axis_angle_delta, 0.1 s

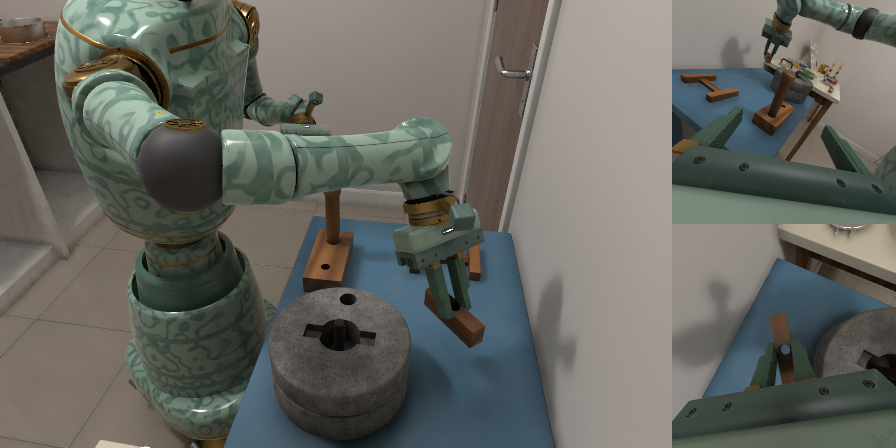R 629 -355 138, 32 -36 -88, -75 -66 -1, 21. L 339 26 129, 41 -90 -15, -89 -43 17, 110. Camera 575 -841 599, -17 80 -57, 98 20 -2

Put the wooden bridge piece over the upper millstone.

right position: 0.3 -1.6 1.4; rotation: 0.00 0.00 1.00 9.0; gripper: 0.0
left position: 0.0 0.0 0.0
